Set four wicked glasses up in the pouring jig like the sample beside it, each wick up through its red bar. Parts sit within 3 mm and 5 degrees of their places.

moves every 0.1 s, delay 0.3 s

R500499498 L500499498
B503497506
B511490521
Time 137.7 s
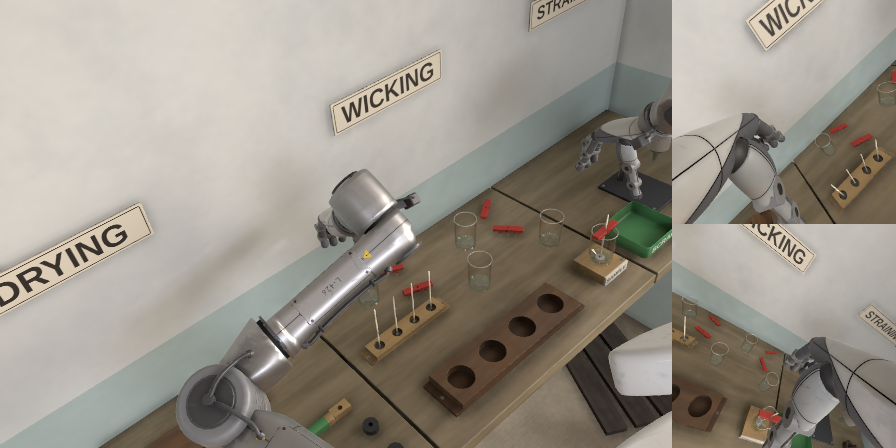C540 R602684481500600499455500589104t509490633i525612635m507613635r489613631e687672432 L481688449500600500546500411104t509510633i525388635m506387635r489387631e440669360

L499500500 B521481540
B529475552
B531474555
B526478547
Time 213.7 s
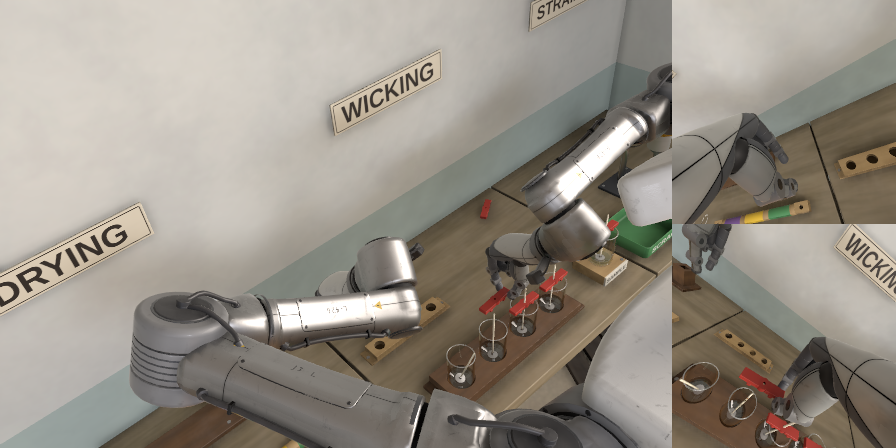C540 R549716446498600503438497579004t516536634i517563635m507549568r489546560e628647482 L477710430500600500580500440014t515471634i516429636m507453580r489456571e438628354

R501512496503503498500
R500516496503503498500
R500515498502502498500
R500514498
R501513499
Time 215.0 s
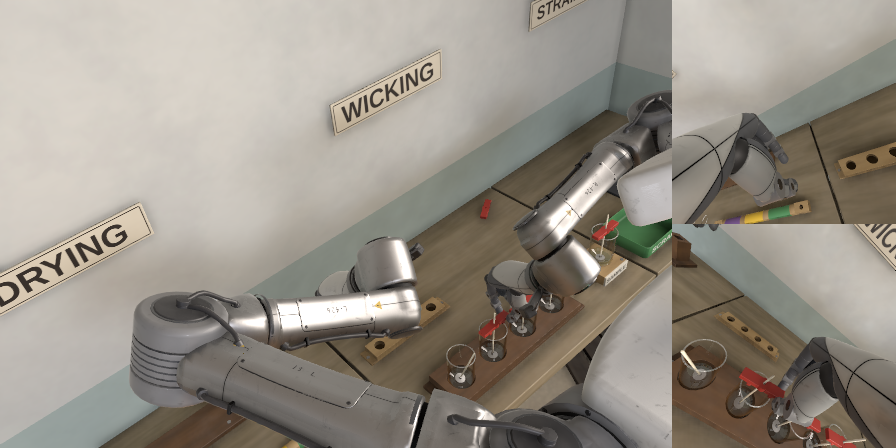C540 R549734446502600506441496581004t516536634i517563635m507549568r489546560e624660481 L477710430500600500580500440014t515471634i516429636m507453580r489456571e438628354

R501502499
hold
hold
hold
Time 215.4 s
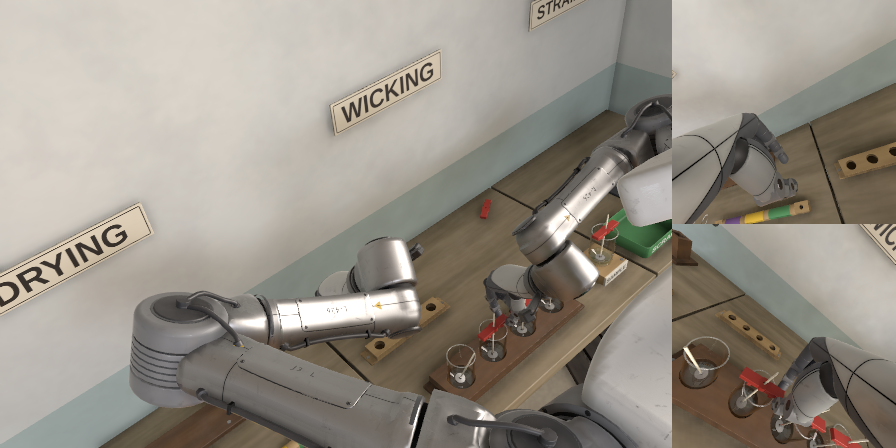C540 R549735446501600506441496581004t516536634i517563635m507549568r489546560e623661481 L477710430500600500580500440014t515471634i516429636m507453580r489456571e438628354

R500500499t500505499i501494498 L496497494
Rt500499500i500499500 L490495488
R500500498i500501500 L481493479
L472490471e489490461
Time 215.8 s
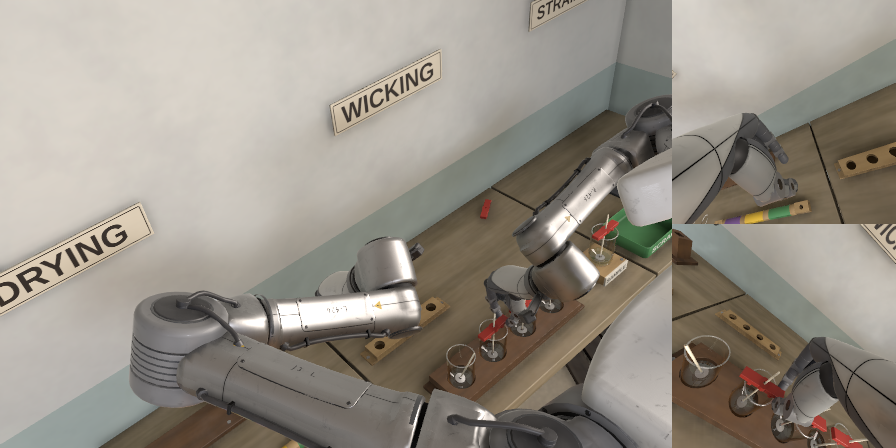C540 R549735446501600506441496581004t516536634i517563635m507549568r489546560e623662481 L477710430500600500580500440014t515471634i516429636m507453580r489456571e438628353

Rt500500499i500501500 L466488464500499500500e488488450
Rt500499500i500501500 L464487462e491487446
Rt499495500i499505500m500500501r500500501 L464487462
R501497500t499494500i499508499m500501504r500498505 L464487463
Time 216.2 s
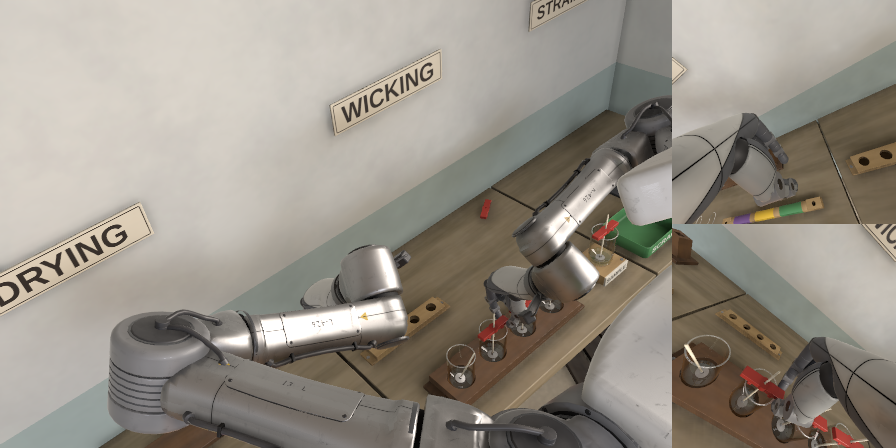C540 R549735445501600506441496581007t516534634i517565636m507549568r489546560e623662481 L467707421500600500580500440014t515471634i516429636m507453580r489456571e433624337

R501490500i499506500m500499507r500497507 L465487464
R500481499t500499500i500503500m500496506r500498507 L469489467
R500467499m499499506r500499506 L477491475e505492466
R500457498500501501500m499500505r500500504 L485494485
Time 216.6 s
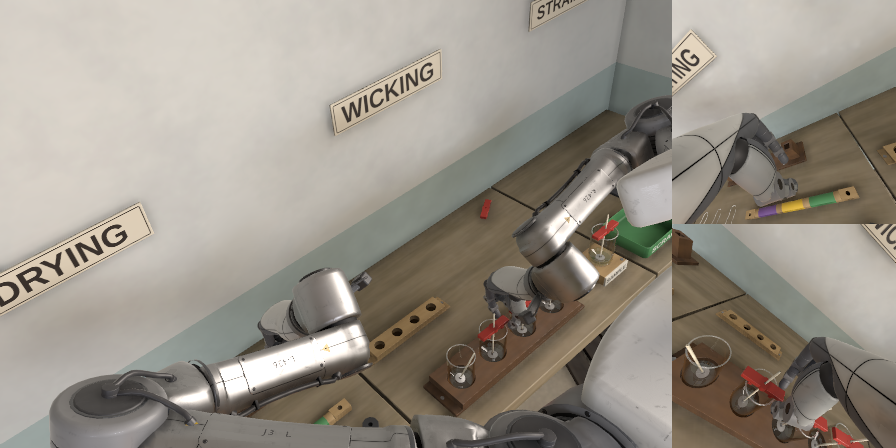C540 R549735445501600506441496581015t515529634i516571635m507549571r489545563e623661481 L452702405500600500580500440014t515471634i516429636m507453580r489456571e431620313

R496463490500507503500 L494496493
R491477481501513506500m500500502e458501499 L499499498
R487491474502517508500e438508495
R485499472503518508500m500500501e427507489
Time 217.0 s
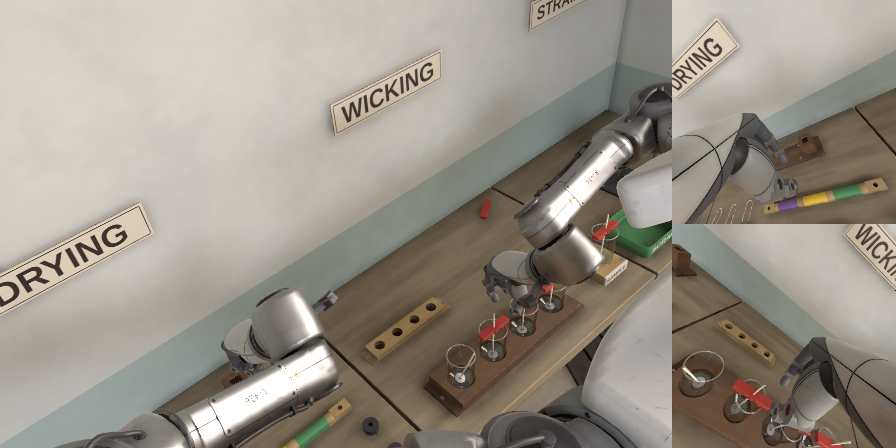C540 R549720445500600507443495582015t515529634i516573635m507547578r489543570e620653482 L443699397500600500580500440014t515471634i516429636m507453580r489456571e433618302

R485504471503518507500e415490482
R485506471503518507500e403465471
R486506472504518507500e402456459
R487505473505518506500e412464450
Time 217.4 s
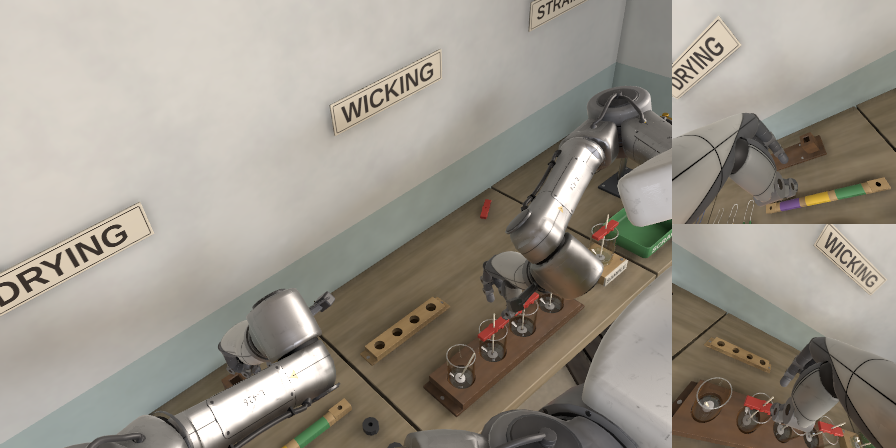C540 R542717435491599510464487593015t515529634i516573635m507547580r489543571e592653479 L442699397500600500580500440014t515471634i516429636m507453580r489456571e433618302

R487505474505518506500e427477447
R488506476505517505500e443488450
R492504482504513504500e462495462
R496503488503508502500e478499476
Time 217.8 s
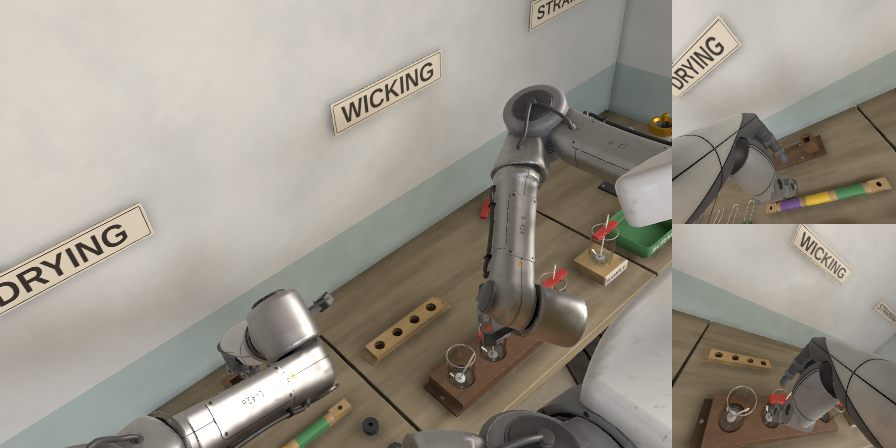C540 R536720424484597519490479597015t515529634i516573635m507547580r489543571e555640460 L442699396500600500580500440014t515471634i516429636m507453580r489456571e433618302

R499501494e490498488
hold
hold
hold
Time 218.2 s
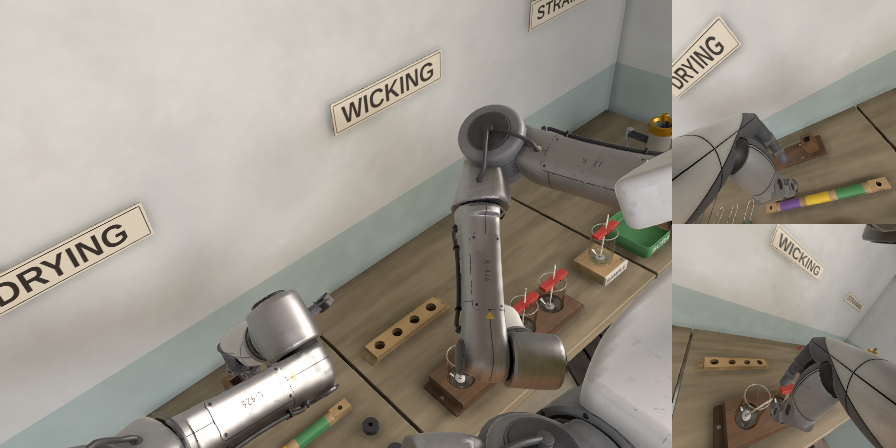C540 R532721418483595528507473596015t515529634i516573635m507547580r489543571e543638449 L442699396500600500580500440014t515471634i516429636m507453580r489456571e433618302

hold
R501500500500500501500
hold
L502499500
hold
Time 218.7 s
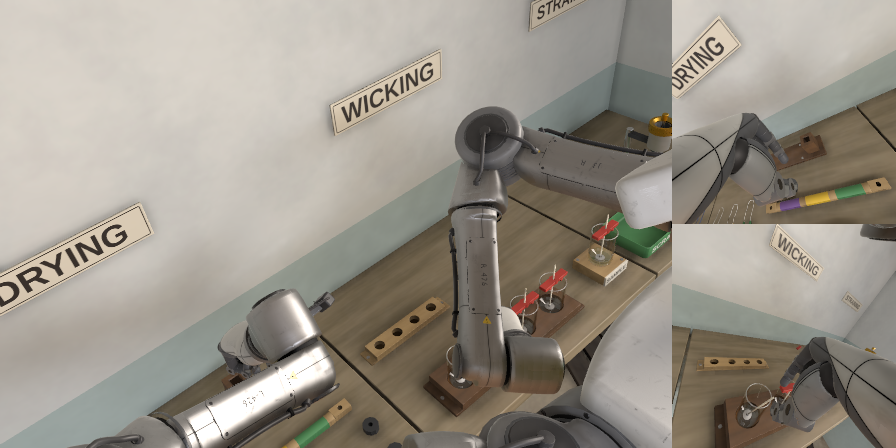C540 R532721417483595528507473596015t515529634i516573635m507547580r489543571e543638448 L442699396500600500580500440014t515471634i516429636m507453580r489456571e433618302

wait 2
R499504504t500502500i500497500e498492497
R498510507500500499500t501503501i500495500e495487493
R498514506i500495500e493490490
R499515504t500504500i500495500e492495488
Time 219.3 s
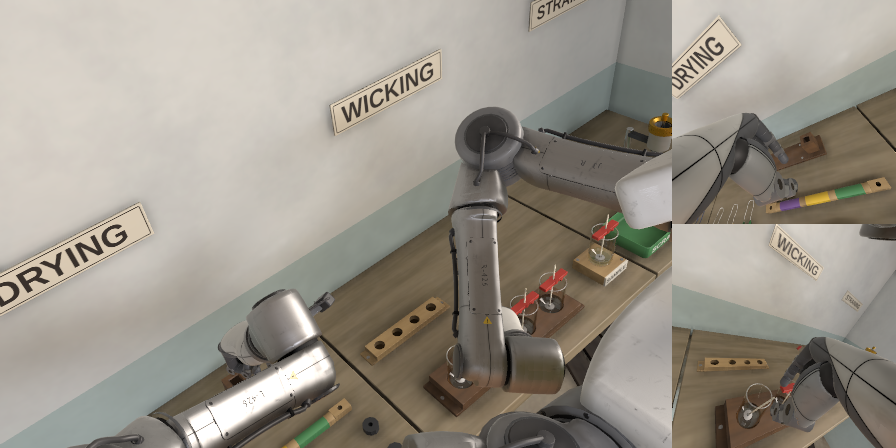C540 R532721418483595527507473596015t515529634i516573635m507547580r489543571e543637448 L443699396500600500580500440014t515471634i516429636m507453580r489456571e433618302

R500512501t501505500i500495500e492496488
R501508500t501505500i501495500e494498490
R502504500t501504500i501494500e497500494
R502501500500500500500t501505500i501495500
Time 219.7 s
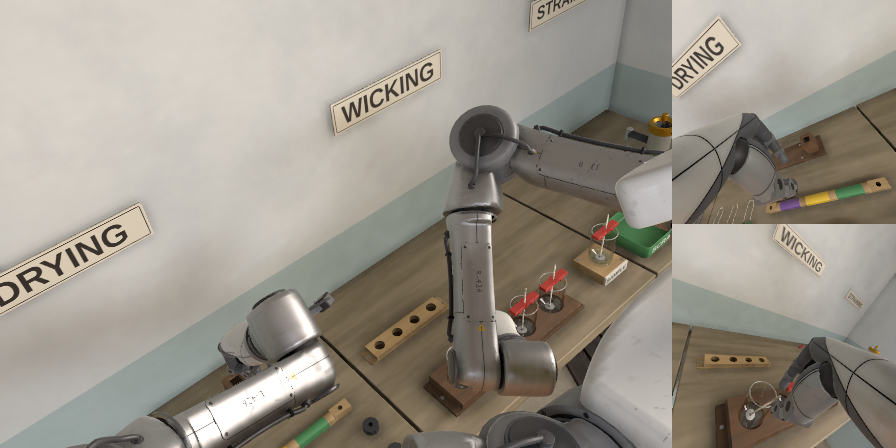C540 R530728420483595528507473596008t516533634i517567636m507547580r489543571e539634443 L442699396500600500580500440014t515471634i516429636m507453580r489456571e433618302

Rt501505500i500495500
Rt501505500i501495500
Rt501505500
Rt500501499i500497499
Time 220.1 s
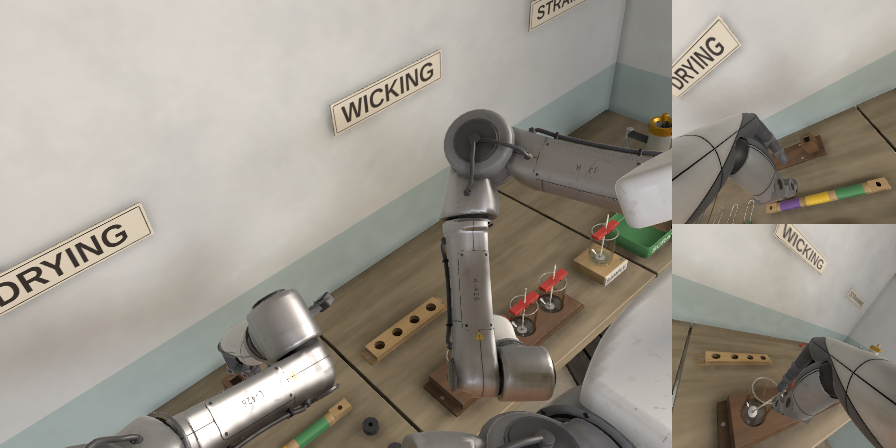C540 R530729420483595528507473596000t517539634i518560636m507547580r489543571e538634442 L443699396500600500580500440014t515471634i516429636m507453580r489456571e433618302

Rt500502499i500496499m500500499r500500499
R501498500m500500498
R500494502499500499500i500497499r500500498e502489502
R499489503497500498500m500500498e505479505
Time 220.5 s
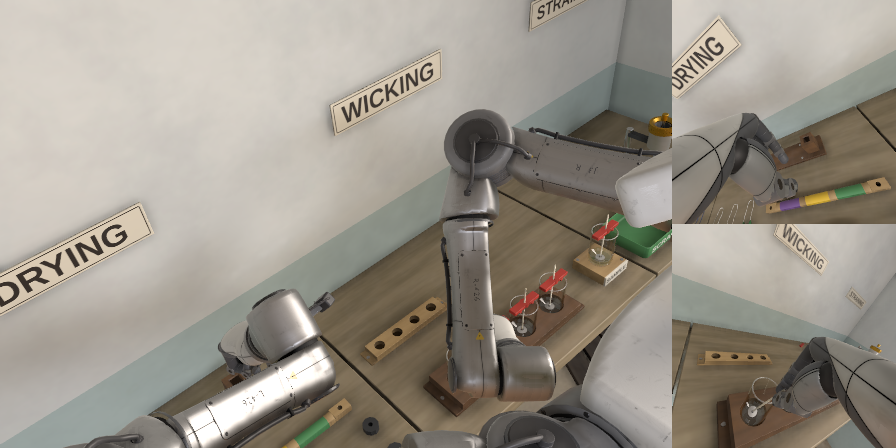C540 R530729420483595528507473596000t517541635i518557636m507547580r489543571e538634442 L443699396500600500580500440014t515471634i516429636m507453580r489456571e433618302

R497481506494500496500e513470512
R496473508491500495500e523463521
R495466510489500494500
R494463512489500494500
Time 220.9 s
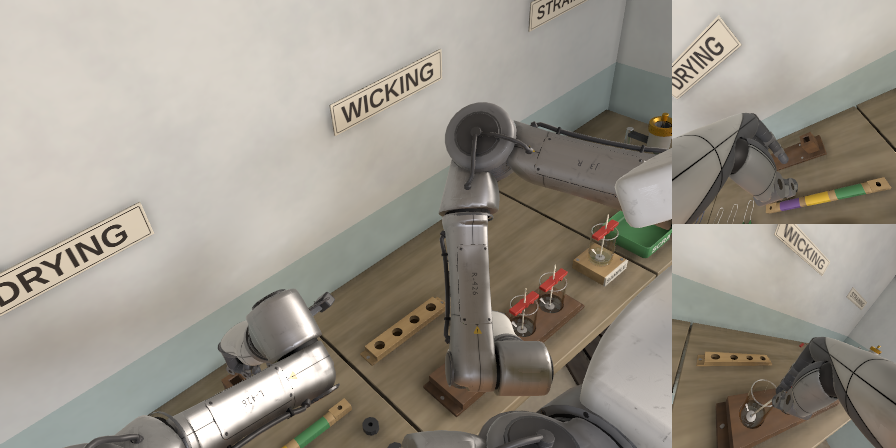C540 R530726421486596525507476597000t517540635i518555635m507547577r489543569e541627444 L442699396500600500580500440014t515471634i516429636m507453580r489456571e433618302

R494466512489500494500
R494471510490500494500
R496479507492500495500
R497486505495500497500
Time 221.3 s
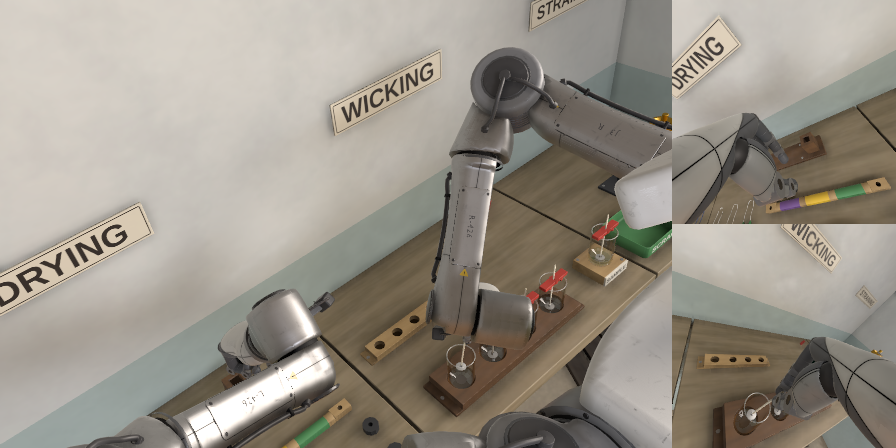C540 R527713425494599510505490599000t517540635i518555635m507547577r489543569e555610454 L443699397500600500580500440014t515471634i516429636m507453580r489456571e433618302

hold
R501497501
hold
hold
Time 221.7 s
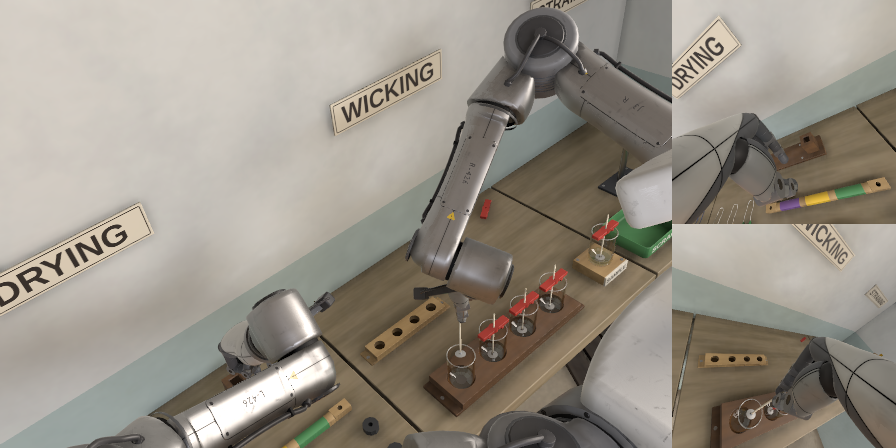C540 R525705428500600500505500600000t517540635i518555635m507547577r489543569e562605458 L443699396500600500580500440014t515471634i516429636m507453580r489456571e433618302

hold
hold
R502500500
hold
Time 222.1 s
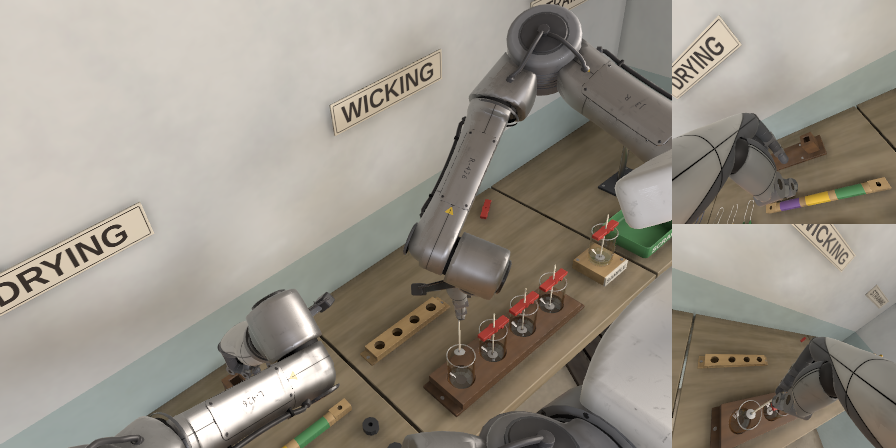C540 R526705428500600500505500600000t517540635i518555635m507547577r489543569e562605458 L443699396500600500580500440014t515471634i516429636m507453580r489456571e433618302

R502500500
R502500500
hold
hold
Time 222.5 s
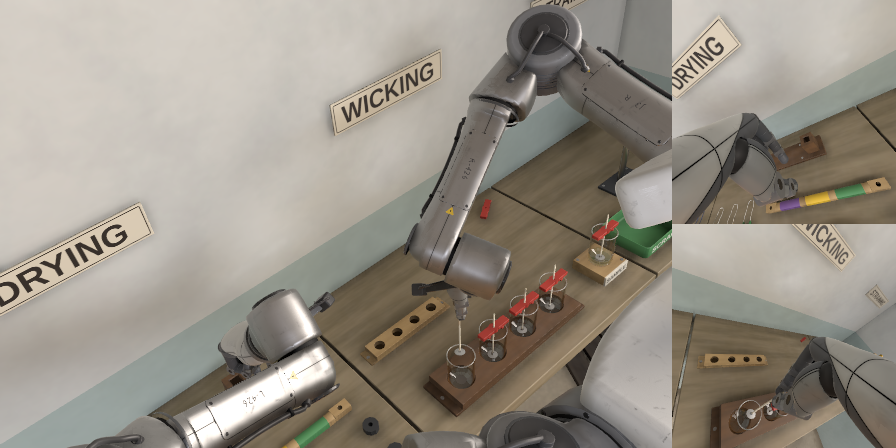C540 R526705428500600500505500600000t517540635i518555635m507547577r489543569e562605458 L443699396500600500580500440014t515471634i516429636m507453580r489456571e433618302

R502508500
R502519500501500500500
R502532500502500500500
R502539500
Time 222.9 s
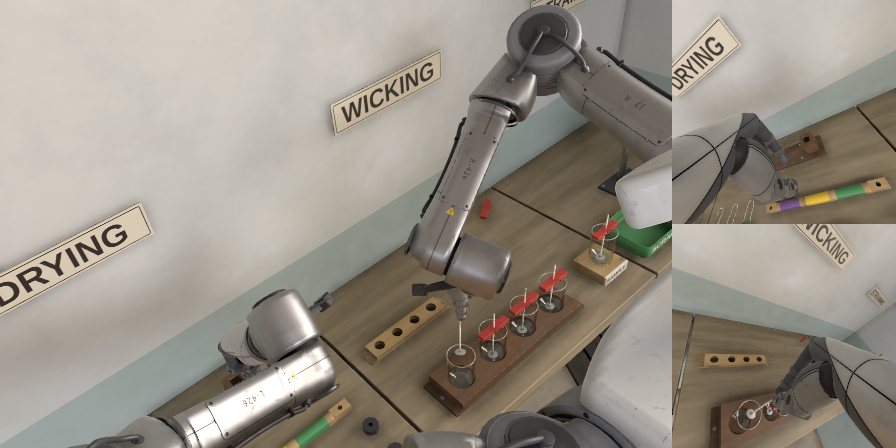C540 R526706428500600500505500600000t517540635i518555635m507547577r489543569e562606459 L443699396500600500580500440014t515471634i516429636m507453580r489456571e433618302

R502539500
R502533500
R502522500
R502513499
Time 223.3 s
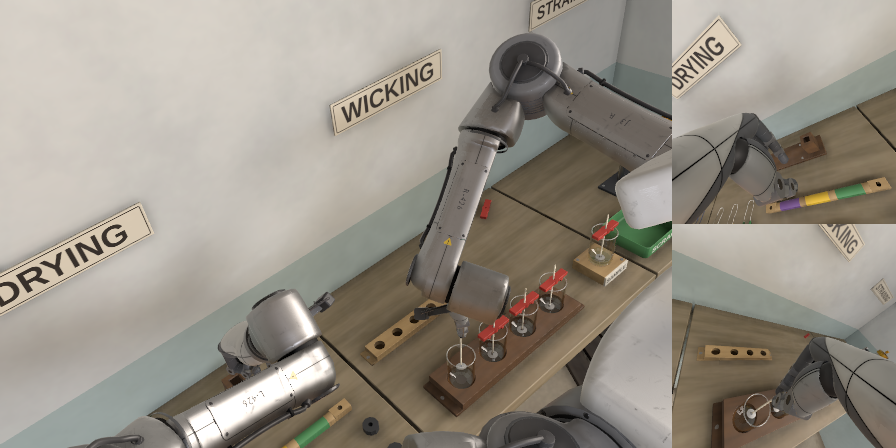C540 R526721428501600502505498600000t517540635i518555635m507547577r489543569e556618458 L442699396500600500580500440014t515471634i516429636m507453580r489456571e433618302

R502505499
hold
hold
hold
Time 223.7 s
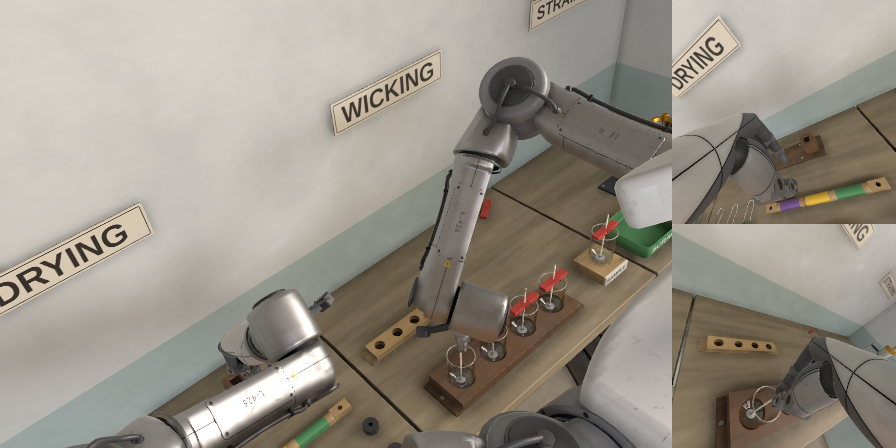C540 R526728428500600502505498600000t517540635i518555635m507547577r489543569e554624458 L443699396500600500580500440014t515471634i516429636m507453580r489456571e433618302

hold
hold
R501499500
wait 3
Rt501502499
Rt500499500
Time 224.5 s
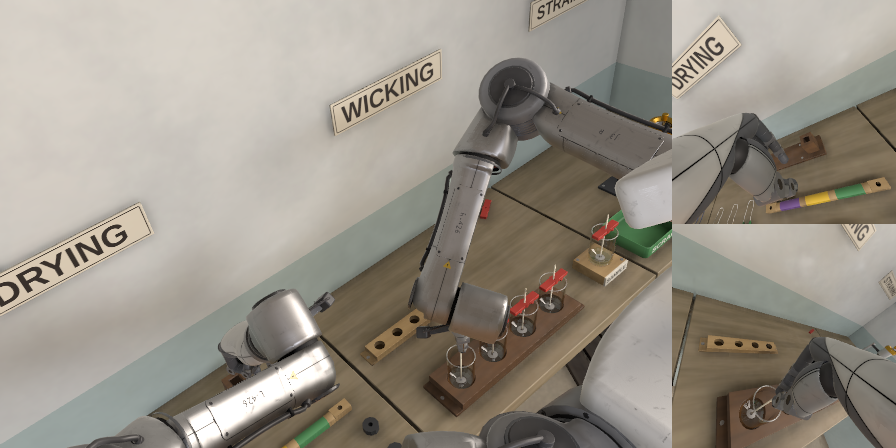C540 R526728428500600502505498600000t517540635i518555635m507547577r489543569e554624458 L443699396500600500580500440014t515471634i516429636m507453580r489456571e433618302

Ri500501500
Ri500502501
Rt500500499i499503501
Ri499504501
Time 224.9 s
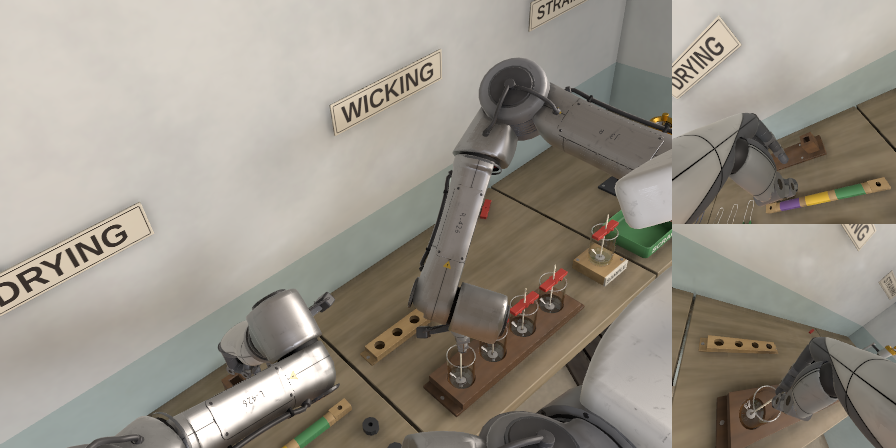C540 R526728428500600502505498600000t516538635i518554635m507547577r489543569e554624458 L443699396500600500580500440014t515471634i516429636m507453580r489456571e433618302

Rt499496500i499507501
Rt499493500i499511500m500500502r500500501
Rt499491500i498516501r500500502
Rt499491500i499513499m500500502
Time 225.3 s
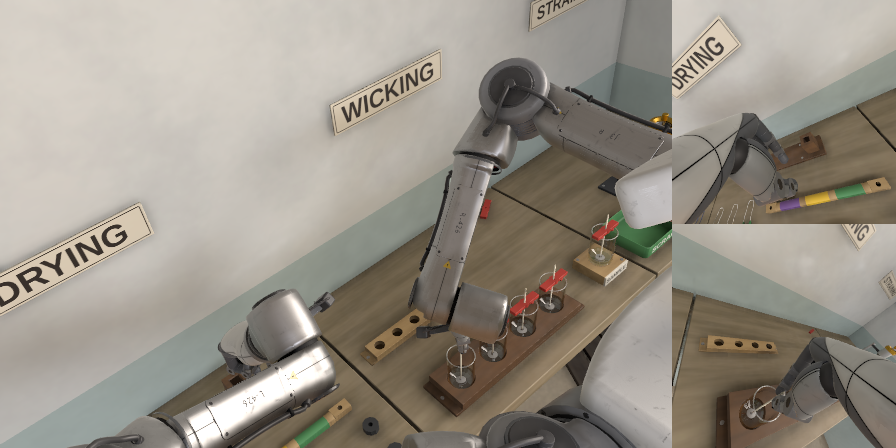C540 R526728428500600502505498600000t516537634i518556636m507547577r489543569e554624458 L443699396500600500580500440014t515471634i516429636m507453580r489456571e433618302

Rt498490500i499511499
Rt499490499i500510499m500500501r500500501
Rt499492500i500508500
Rt499496500i500505500
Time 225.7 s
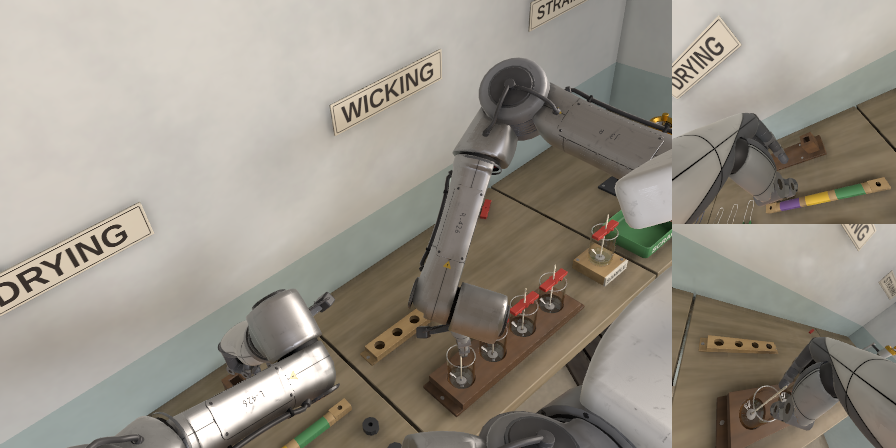C540 R526728428500600502505498600016t515527634i516571636m507547579r489543570e554624458 L443699396500600500580500440014t515471634i516429636m507453580r489456571e433618302

Rt500499500
Rt501502500
hold
hold
